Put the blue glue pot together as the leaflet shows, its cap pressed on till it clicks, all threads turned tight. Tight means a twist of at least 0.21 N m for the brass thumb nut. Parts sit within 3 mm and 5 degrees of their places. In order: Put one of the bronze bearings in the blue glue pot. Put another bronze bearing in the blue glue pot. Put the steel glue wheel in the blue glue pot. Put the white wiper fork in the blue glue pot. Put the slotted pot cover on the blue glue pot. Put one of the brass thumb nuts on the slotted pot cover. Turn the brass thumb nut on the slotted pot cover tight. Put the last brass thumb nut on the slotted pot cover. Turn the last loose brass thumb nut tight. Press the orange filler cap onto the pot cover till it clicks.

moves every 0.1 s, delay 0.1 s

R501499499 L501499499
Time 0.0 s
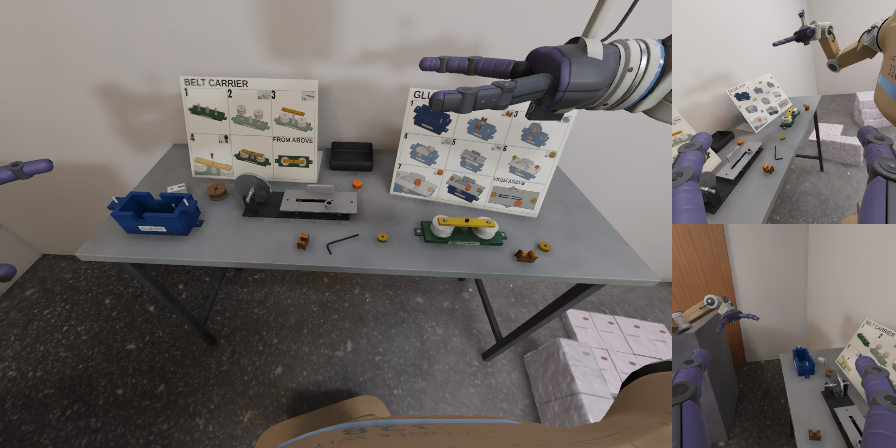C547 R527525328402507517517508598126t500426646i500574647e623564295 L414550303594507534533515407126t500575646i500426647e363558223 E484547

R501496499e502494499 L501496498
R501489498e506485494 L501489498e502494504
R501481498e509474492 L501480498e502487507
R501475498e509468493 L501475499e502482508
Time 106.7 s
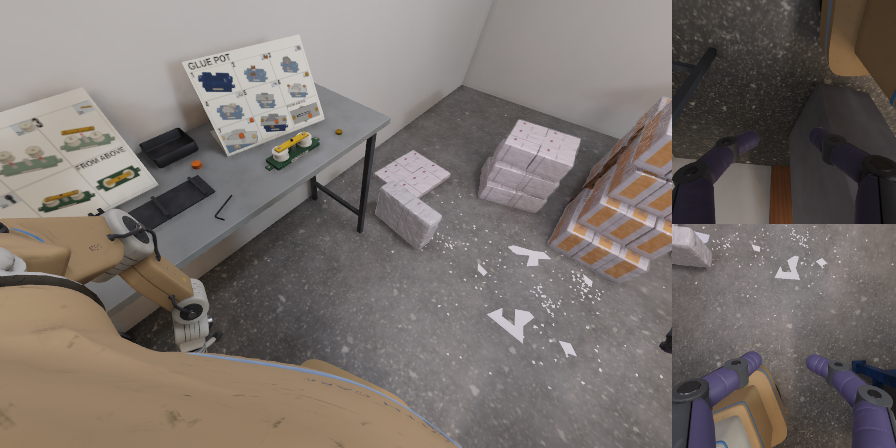C553 R632607270525594524569500427040t500472646i500528646e631505214 L406704270479588457590500457044t500530646i500470646e410588309 E523553

hold
hold
hold
hold
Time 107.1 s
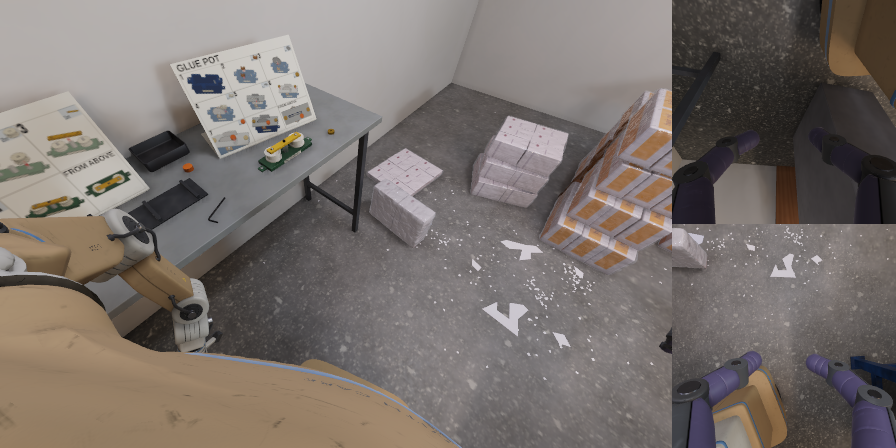C553 R631607270525594524569500427040t500472646i500528646e631505215 L406704270479588457590500457044t500530646i500470646e409588308 E523553

hold
R499499499 L500500499
R499502499e500503502 L500502499e500503500
R500506499e499506502 L500506500e500507500
R500509499e499509502 L499509500e499511501
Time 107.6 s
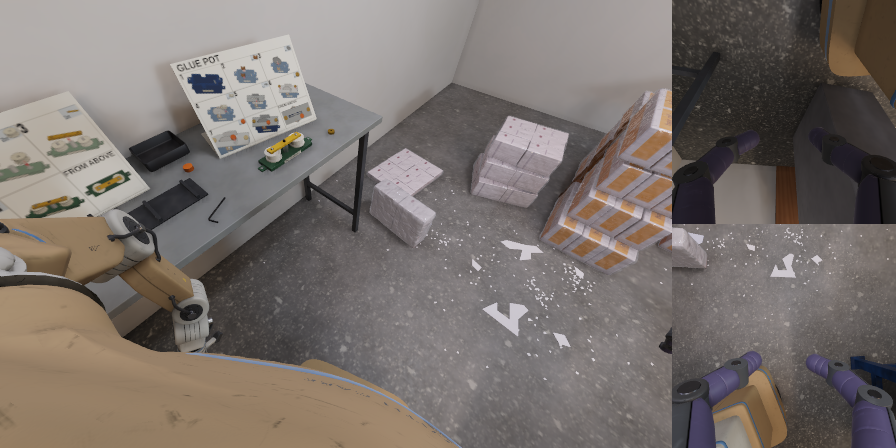C553 R631607270525594524569500427040t500472646i500528646e631506215 L406704270479588457590500457044t500530646i500470646e409589308 E523553

R500511499e499512501 L499512499e500513501
R499515499e499515502 L500516499e500517500
R499518499e499518502 L500519499e500520500
R499521499e500521503 L500521499e501522500
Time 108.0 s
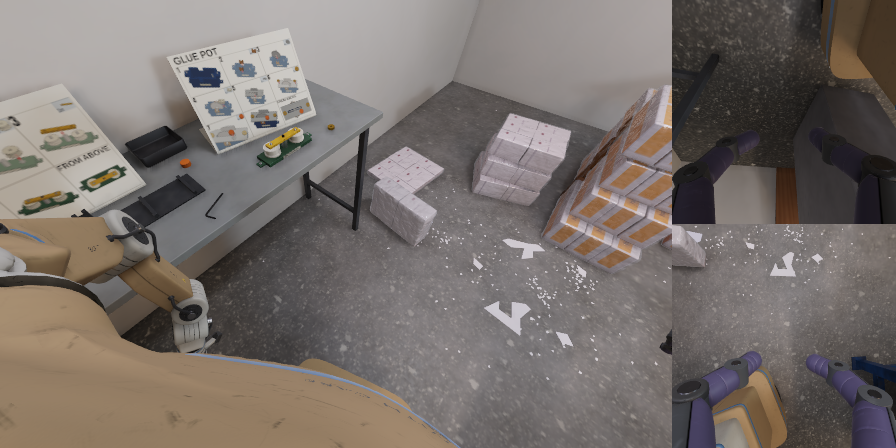C553 R631607269525594524568500427040t500472646i500528646e630505215 L406704270479588457590500457044t500530646i500470646e409590308 E523553

R499524499e501523504 L500524500e502524499
R500526499e501524505 L500526500e503526498
R500522499e500522503 L499523499e501523499
R499520499e500521502 L499521499e500522500
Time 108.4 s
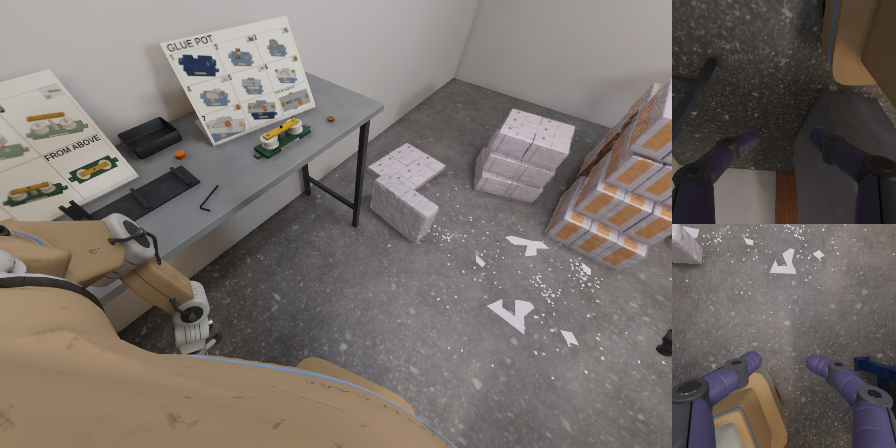C553 R631609269525594523568500427040t500472646i500528646e630506216 L405705269479588457590500457044t500530646i500470646e410591307 E523553

R499519499e500521501 L499520500e500521501
R499520499e500521502 L500520499e500521501
R500520499e500521502 L500520499e500521501
R500520499e500521501 L500519500e499521501
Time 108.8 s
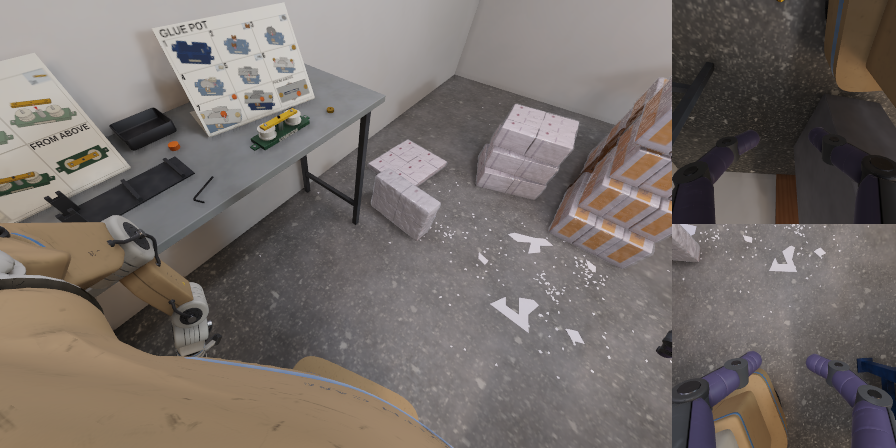C553 R631608268525594524568500427040t500472646i500528646e630506216 L405705268479588457590500457044t500530646i500470646e409591306 E523553

R500520499e501522501 L500520500e500521501
R499519499e500520502 L499519499e500520501
R499519499e500520502 L500519499e500521501
R499520499e500521502 L500520500e500522501
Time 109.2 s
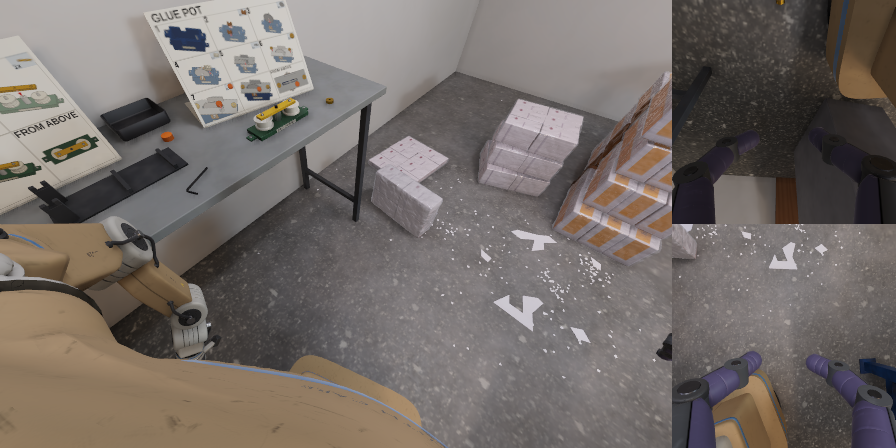C553 R631609267525594524569500427040t500472646i500528646e630506215 L405705268479588457590500457044t500530646i500470646e408591306 E523553

R500520499e501522501 L500521500e500522501
R500519499e501522501 L500520499e500522501
R500518499e500520502 L499519499e500520501
R499518500e500520503 L499519499e500520501
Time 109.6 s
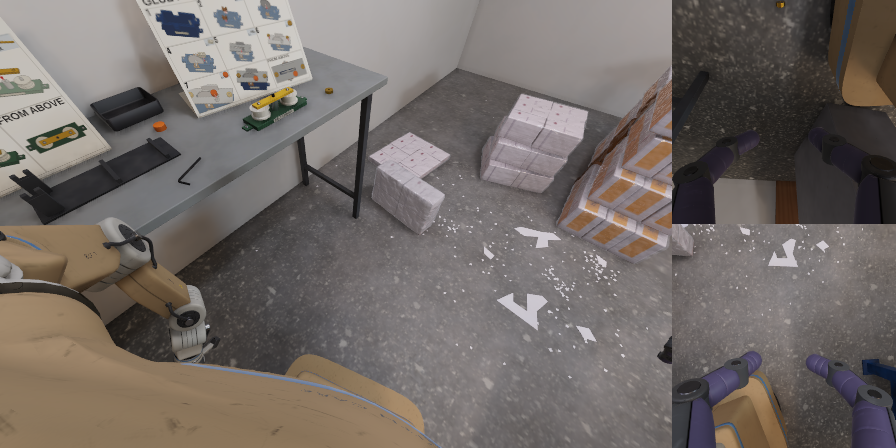C553 R630608266525594524569500427040t500472646i500528646e630506214 L404705267479588457590500457044t500530646i500470646e408591305 E523553

R499519500e501521502 L500520499e500521501
R500519499e501521502 L500519500e500521501
R500519499e501520502 L500519500e500521501
R499519499e501520502 L500519500500500500500e500521501
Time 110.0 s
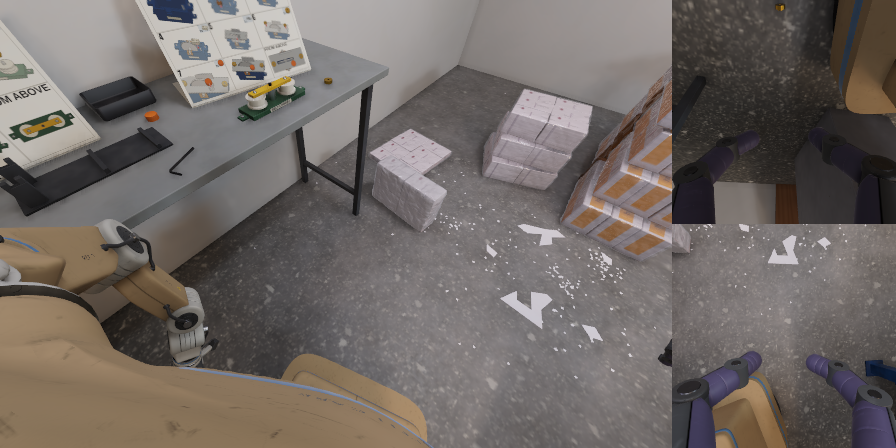C553 R630609265525594524568500427040t500472646i500528646e630506213 L404705265479588457590500457044t500530646i500470646e407591304 E523553

R499519499e501521502 L499519499e500521501
R500519499e501521502 L499519499e500521502
R500519499e501521502 L499519499e499521502
R500519499e501521501 L500519500500500500500e499521502
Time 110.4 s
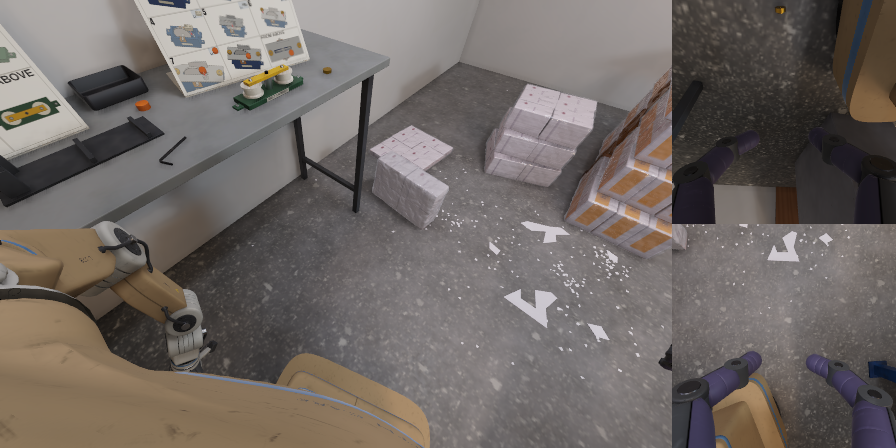C553 R629608264525594524569500427040t500472646i500528646e630506212 L403705264479588457590500457044t500530646i500470646e407591303 E523553

R499519499e501521502 L500520500e500522502
R499521499e501522503 L500521499e501522501
R500520499e502521502 L500520499e500521501
R500518499e501520501 L500518500e499520502
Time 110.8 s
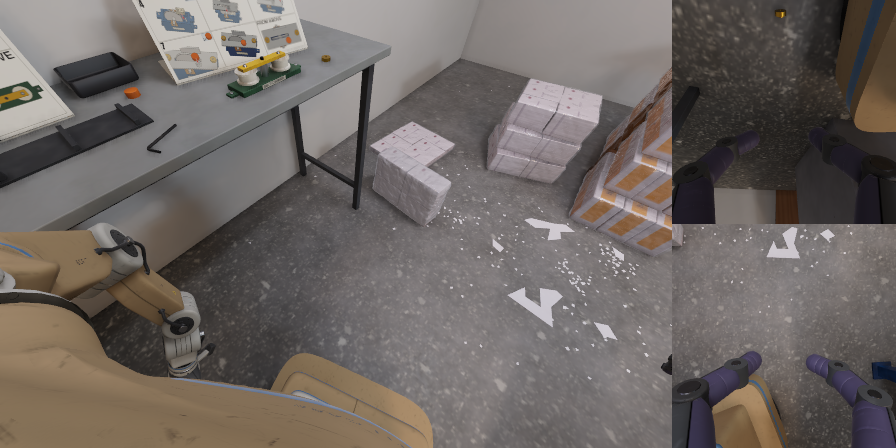C553 R628609262525594524568500427040t500472646i500528646e630506211 L402705262479588456590500456044t500530646i500470646e406591302 E523553

R499518499e501521501 L500519500e499520503
R499520499499500500500e502523502 L500521500e500522502
R500520500e502523502 L499521499e500522502
R500520500500500500500e502522502 L499520500e499522502
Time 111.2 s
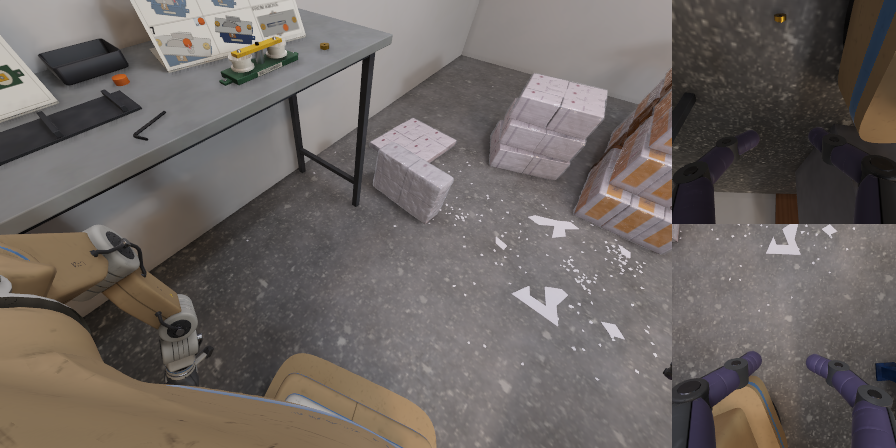C553 R628608260525594523569500427040t500472646i500528646e630506209 L402705260479588456590500457044t500530646i500470646e405591301 E523553

R500520499e501521501 L500520500e499522502
R500520499e502522501 L500520500e500522502
R499519499e502522501 L500520500e500522502
R499519499e502522501 L500520500e499521502
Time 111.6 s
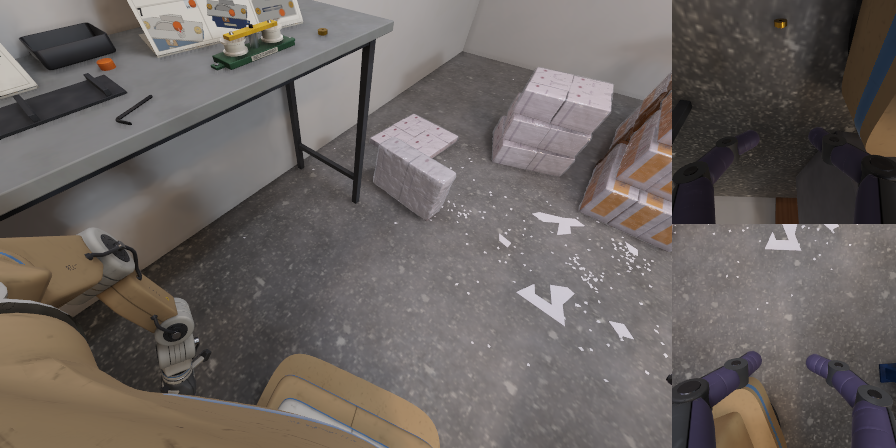C553 R627608258524594523569500427040t500472646i500528646e629506207 L401704258479588456590500457044t500530646i500470646e403591300 E523553

R500519499e501521501 L500519500e499521502
R500518499e501521501 L500518500e498520503
R500514500e500519499 L500515500e496518504
R500510500e500515499 L500512500e496514503
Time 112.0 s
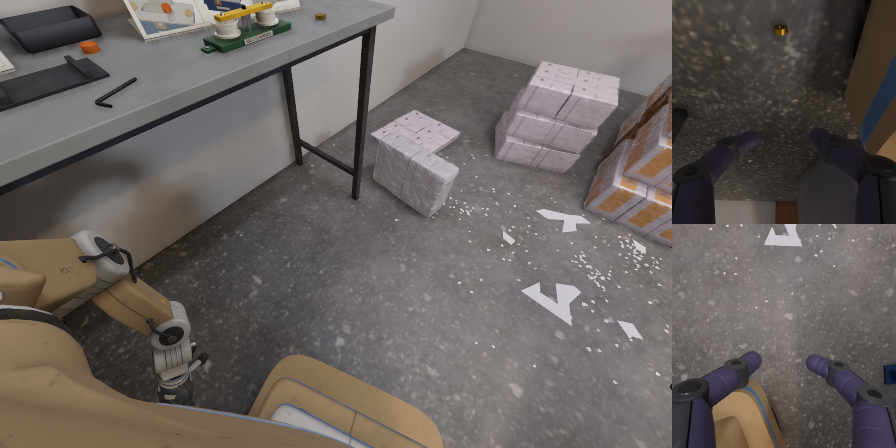C553 R626607256525594523569500427040t500472646i500528646e629506204 L400703256479588456590500457044t500530646i500470646e401590299 E523553

R500507499e501511500 L501509500e499510502
R500504499e501506501 L500505501e500506500
R499502500501500500500 Le500503500
hold
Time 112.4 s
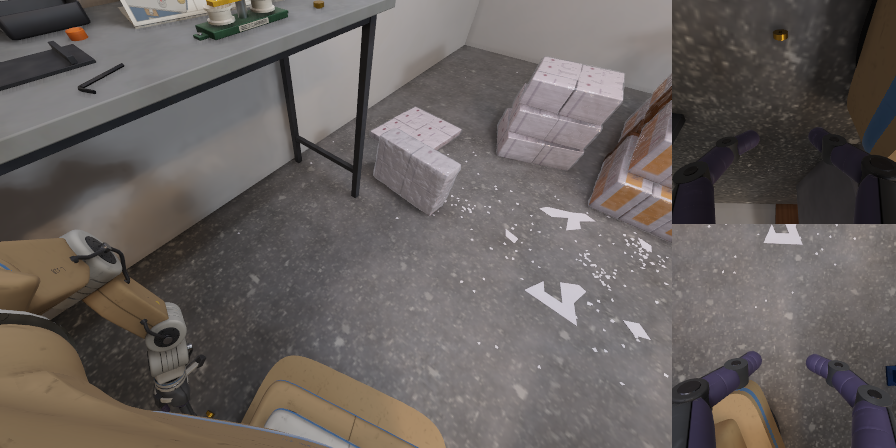C553 R625605254525594523569500427040t500472646i500528646e629504202 L399702255479588457590500457044t500530646i500470646e400588298 E523553

L500500500
R500499499
hold
L500500499
R500503499 L500503499
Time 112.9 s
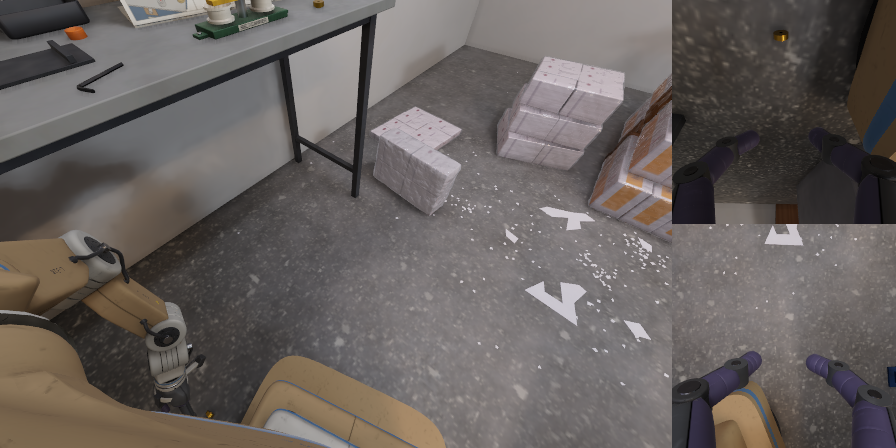C553 R625605255525594524569501427040t500472646i500528646e629504201 L399702255479588457590500457044t500530646i500470646e400588298 E523553

R500510499e501510504 L499509498e499510500
R499517499499500500500e502518504 L499515498e498517501
R499522499e503524504 L499521498e498523501
R500525499e504526504 L499525500500500500500e502525499
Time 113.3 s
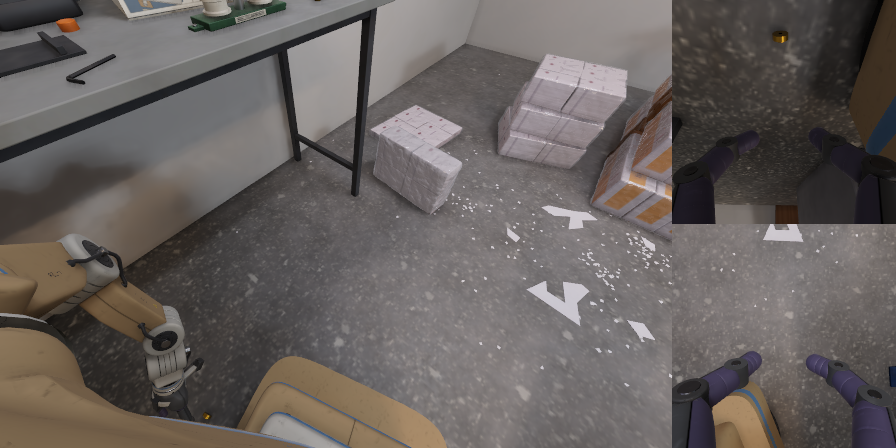C553 R624606253524594523569500427040t500472646i500528646e629505201 L398703253479588456590500457044t500530646i500470646e399589296 E523553

R500524499e504526503 L499524498e502525500
R500522499e503525503 L500522499e501524501
R499521499500500500500e503524503 L500521500e500522501
R499522498499500501500e503523505 L500520500e499521502
